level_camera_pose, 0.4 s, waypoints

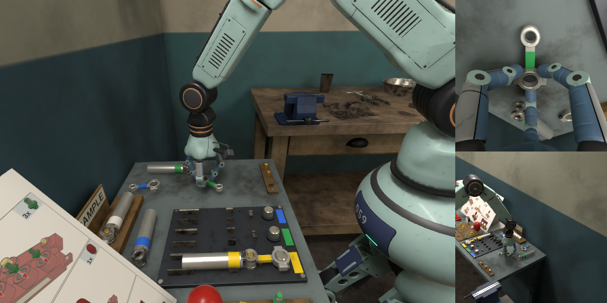R -72 405 570, -1 100 1, -92 -1 -40, 28, tips 0 -22 145, 17 9 145, -23 13 146. Base. Camera 432, 0 48 88, 100 1 0
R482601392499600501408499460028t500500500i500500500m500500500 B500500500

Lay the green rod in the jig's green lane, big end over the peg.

R484589391499600500405499469015t500512495i484493492m518489491
